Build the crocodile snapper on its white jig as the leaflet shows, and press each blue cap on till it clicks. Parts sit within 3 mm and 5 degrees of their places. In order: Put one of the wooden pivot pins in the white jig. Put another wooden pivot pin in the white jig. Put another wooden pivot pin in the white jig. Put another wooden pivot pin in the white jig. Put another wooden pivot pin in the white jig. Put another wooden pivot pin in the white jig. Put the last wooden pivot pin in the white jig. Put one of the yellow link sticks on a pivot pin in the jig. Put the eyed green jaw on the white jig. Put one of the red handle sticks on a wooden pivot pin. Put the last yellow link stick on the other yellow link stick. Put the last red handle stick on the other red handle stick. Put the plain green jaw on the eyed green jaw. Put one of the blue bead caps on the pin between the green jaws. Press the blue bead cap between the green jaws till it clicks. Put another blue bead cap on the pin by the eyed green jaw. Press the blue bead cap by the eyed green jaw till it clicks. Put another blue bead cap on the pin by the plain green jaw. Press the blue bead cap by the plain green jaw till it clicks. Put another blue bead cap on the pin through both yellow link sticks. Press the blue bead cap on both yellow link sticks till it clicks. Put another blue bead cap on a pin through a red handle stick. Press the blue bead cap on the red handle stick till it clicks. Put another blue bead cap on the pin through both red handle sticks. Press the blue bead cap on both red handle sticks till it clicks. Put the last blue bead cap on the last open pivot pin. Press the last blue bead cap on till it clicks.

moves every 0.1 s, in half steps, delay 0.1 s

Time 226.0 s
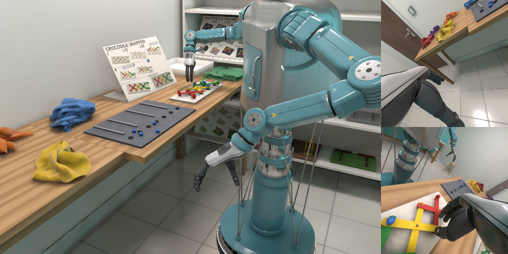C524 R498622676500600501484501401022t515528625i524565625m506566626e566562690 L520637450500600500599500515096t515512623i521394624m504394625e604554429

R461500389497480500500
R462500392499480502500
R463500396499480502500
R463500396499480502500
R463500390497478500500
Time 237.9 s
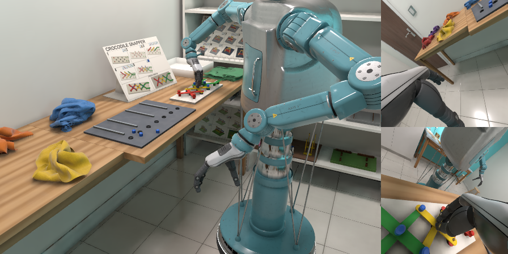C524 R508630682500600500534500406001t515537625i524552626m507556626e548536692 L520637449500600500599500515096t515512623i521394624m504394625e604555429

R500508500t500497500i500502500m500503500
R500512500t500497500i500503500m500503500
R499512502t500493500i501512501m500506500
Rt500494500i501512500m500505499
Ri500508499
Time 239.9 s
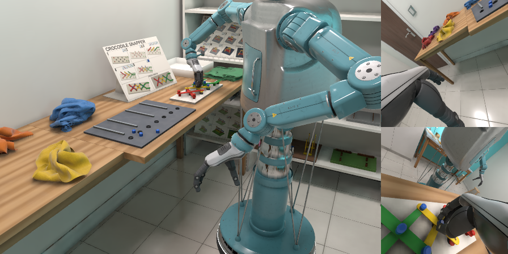C524 R508631682500600500534500406006t515536624i524558625m506558625e548538692 L520637449500600500599500515096t515512623i521394624m504394625e604555429

hold
hold
hold
hold
hold
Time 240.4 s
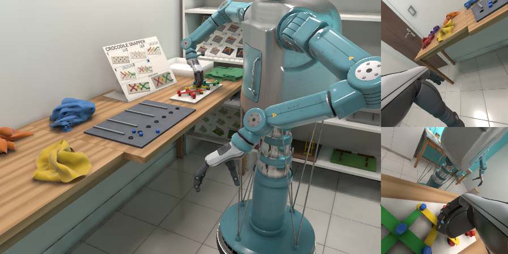C524 R509631682500600500534500406006t515536624i524558625m506558625e548538692 L520637449500600500599500515096t515512623i521394624m504394625e604555429

hold
hold
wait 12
R500504500t500505498i499497499m500498499
R500506500t500501500i500499500m500499500
Rt500499500i500501500m500501500
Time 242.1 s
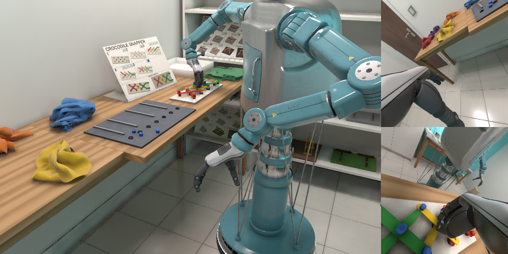C524 R509632682500600500534500406007t515536624i524558625m506558625e548539692 L520637449500600500599500515096t515512623i521394624m504394625e604555429

Rt500499500i500502500m500502500
Rt500498500i500503500m500503500
Rt500498500i500503500m500503500
Rt500495500i500505500m500505500
hold
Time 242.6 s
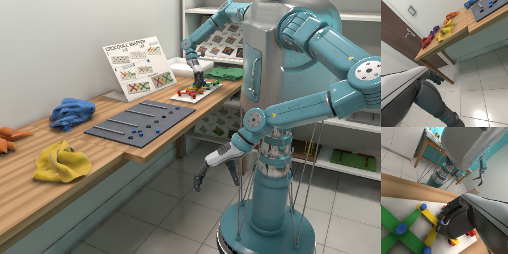C524 R509632682500600500534500406014t515533624i525562626m506562625e548539692 L520637449500600500599500515096t515512623i521394624m504394625e604555429

R500490500
R500476500i499501500
R500462500500494500500e487454497
R500456500500486500500t500499500e482452493
R500462500500476500500
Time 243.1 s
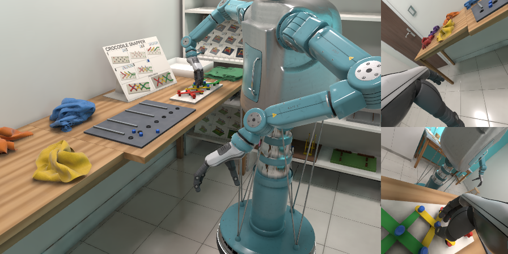C524 R508626682500600500536500407021t515529624i524565626m506565625e546530691 L520636450500600500599500515096t515512623i521394624m504394625e604554429

R500476500500470500500
R500486500500466500500
R500494500498466499500
R500498500498466499500
R500502500500466500500
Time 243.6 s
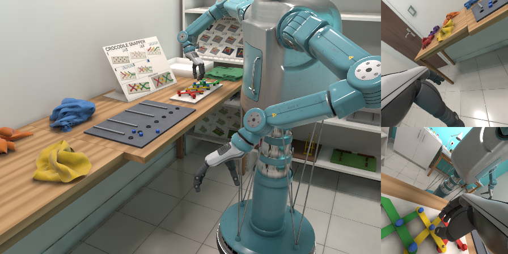C524 R508622682500600499561499421021t515528624i524565626m506565625e546533692 L520637449500600500599500515096t515512623i521394624m504394625e604554429

R503500500500466500500
R502500501500470500500
R500500500502482501500
hold
R500500500501498498500
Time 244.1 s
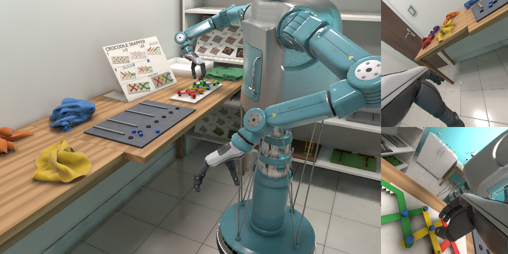C524 R509622682499600499578500437021t515528624i524565626m506565625e549543692 L520637450500600500599500515096t515512623i521394624m504394625e604554429

hold
hold
hold
R494500479500502500500
R486500460500504500500
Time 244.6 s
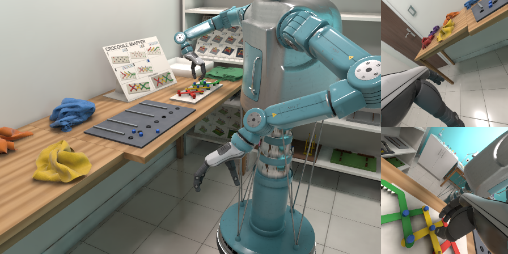C524 R509622682500600500578500437021t515528624i524565626m506565625e550546692 L520637449500600500599500515096t515512623i521394624m504394625e604554429

R481500441500508500500
R476500424500510500500
R472500408500512500500
R468500397500512500500
R466500393499514502500
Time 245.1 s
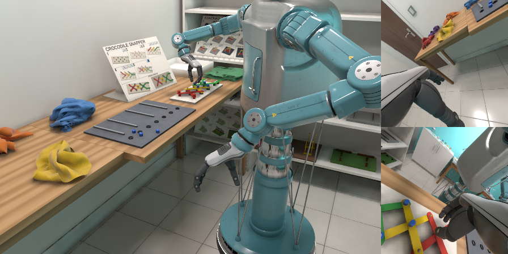C524 R503622665500600500574500432021t515528624i524565626m506565625e549556690 L520637449500600500599500515096t515512623i521394624m504394625e604554429

R466500390499516502500
R467500391500516500500
R467500391500516500500
R466500393499516502500
R466500393497518500500
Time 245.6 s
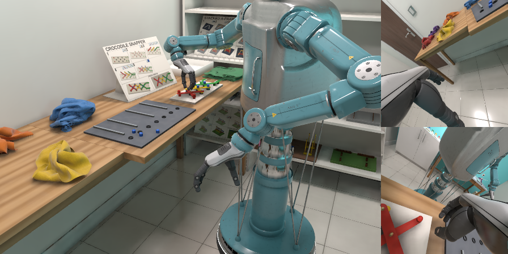C524 R495622637500600501564500423021t515528624i524565626m506565625e540572680 L520637449500600500599500515096t515512623i521394624m504394625e604554429

R466500393497518500500
R466500390500518500500
R466500390500518500500
R467500391499518502500
R467500394499516502500
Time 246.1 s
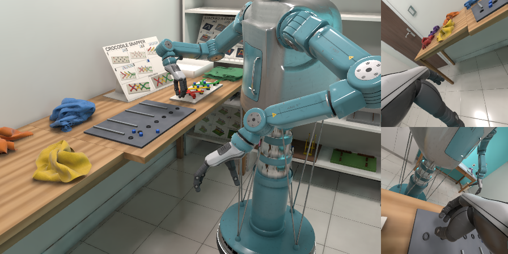C524 R485622605501600500549500413021t515528624i524565626m506565625e526585661 L520637449500600500599500515096t515512623i521394624m504394625e604554429

R466500393499516502500
R466500390499516502500
R466500390499516502500
R466500393499516502500
R467502394499516502500
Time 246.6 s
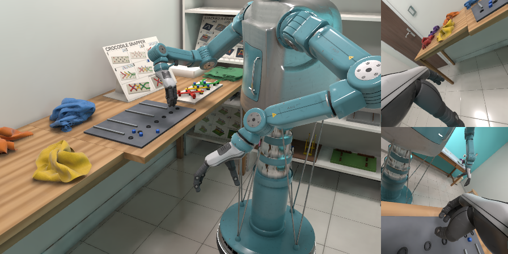C524 R476622577500600500536500407021t515528624i524565626m506565625e515588641 L520637449500600500599500515096t515512623i521394624m504394625e604554429

R468508397500514500500
R470514404500512500500
R474520417499510502500
R479524434499508502500
R485526455
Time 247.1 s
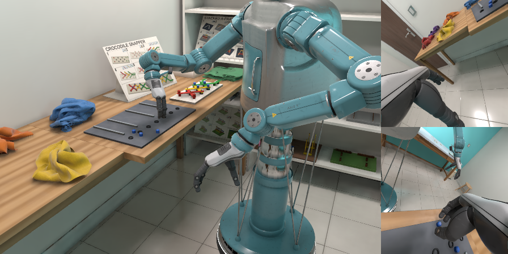C524 R468625552501600500526500403021t515528624i524565626m506565625e509586621 L520637449500600500599500515096t515512623i521394624m504394625e604554429

R491524472499502502500
R496516489
hold
hold
hold
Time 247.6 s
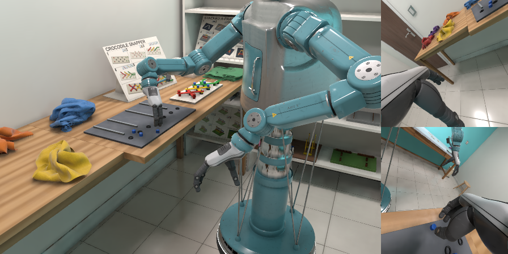C524 R467629547500600500524500403021t515528624i524565626m506565625e509586617 L520637449500600500599500515096t515512623i521394624m504394625e604554429

R500512500500502500500
R502524501
R502532501
R500532500
R500526500
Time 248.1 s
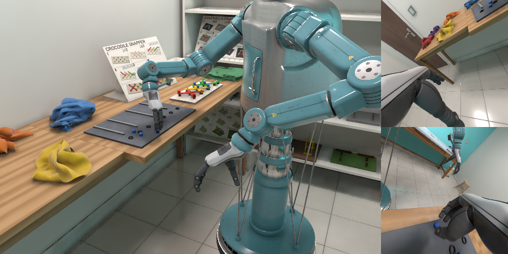C524 R467635547500600500523500403021t515528624i524565626m506565625e510588617 L520637449500600500599500515096t515512623i521394624m504394625e604554429

R500518500
R500510500
hold
R500500500
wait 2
Rt501505500i500495500m500496500
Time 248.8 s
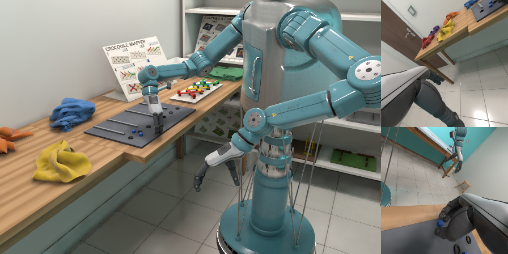C524 R467637547500600500523500403021t515528624i524565626m506565625e511588616 L520637449500600500599500515096t515512623i521394624m504394625e604554429

hold
Rt500505500i500494500m500496500
Rt500504500i500494500m500496500
Rt500504500i500494500m500496500
Rt500502500i500494499m500496500
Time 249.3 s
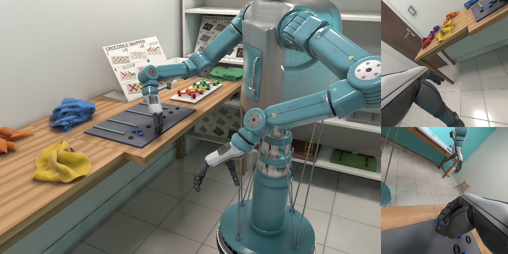C524 R467637547500600500523500403009t515534624i524558626m506560625e511588616 L520637449500600500599500515096t515512623i521394624m504394625e604554429

Ri500498499m501500500
Rt501506498i499497499m500499499
Rt501510497i499496499m500498499
Rt501509497
R500492500i499494498m500496499
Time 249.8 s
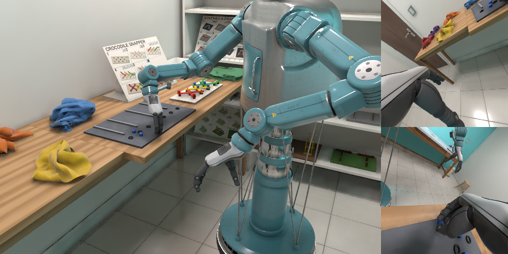C524 R467637547500600500523500403007t515536624i524557626m506559625e511588616 L520637449500600500599500515096t515512623i521394624m504394625e604554429

R500480500m500496498
R500460503
R502442507
R509428520
R517418542
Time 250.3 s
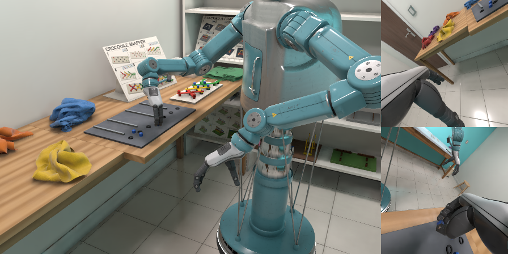C524 R467626549500600500523500403006t515535624i524556626m507558625e509587620 L520637449500600500599500515096t515512623i521394624m504394625e604554429

R525422564
R532436585
R537456597
R539476604
R543490606501500498500
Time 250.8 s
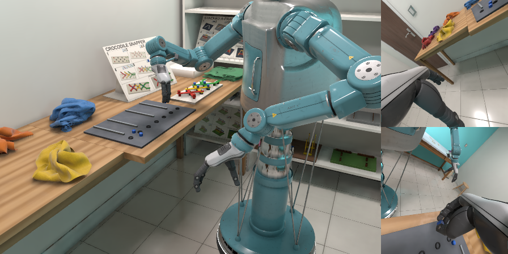C524 R476611571499600500523500403006t515535624i524556626m507558625e514587640 L520637449500600500599500515096t515512623i521394624m504394625e604554429

R543498609
R543500609
R542502611
R540502610
R541502608
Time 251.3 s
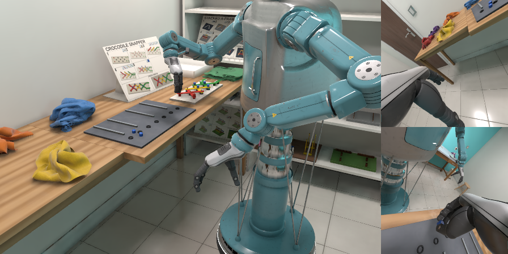C524 R486610596499600500523500403006t515535624i524556626m507558625e526585660 L520637449500600500599500515096t515512623i521394624m504394625e604554429

R543502609t502508498
R542502611
R542502611e580448567
R541500608e578448556
R541500608e578454543
